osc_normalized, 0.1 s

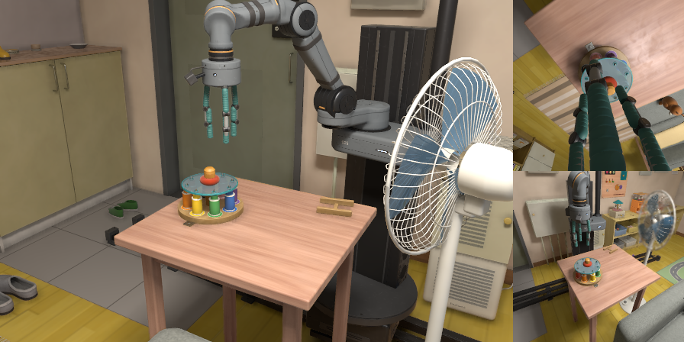R 583 -162 197, 0 0 -100, -43 90 0, 60. Base. Camera 1428 682 550, -71 -61 -36, -65 76 0

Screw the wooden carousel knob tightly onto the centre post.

done
